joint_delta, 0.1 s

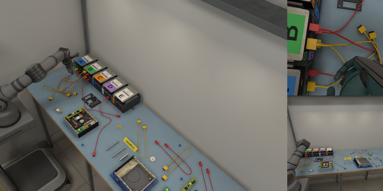R joints 29 55 63 84 132 -55 -12, 591 144 100, 53 60 -59, -37 -46 -81, 9, tips 15 24 91, 15 55 92, 6 37 62. Torso joints 564. Base. Camera -26 -1078 1203, 54 45 -72, 71 -70 10

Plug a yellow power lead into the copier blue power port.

R481450476529478438520501t500500500i500500500m500500500 B500500500
